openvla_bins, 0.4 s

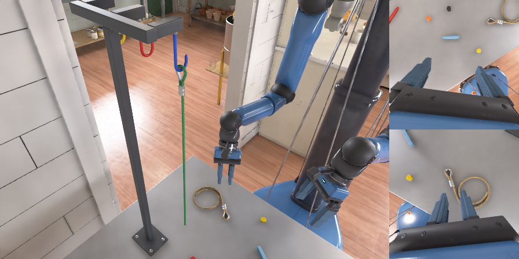R 111 188 984, -6 97 24, -100 -7 1, 28. L 337 234 786, -38 80 47, -8 -53 84, 94. Camera 882, 1 -77 -64

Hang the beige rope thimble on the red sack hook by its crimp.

130 145 130 126 120 115 75 128 128 128 128 128 128 255
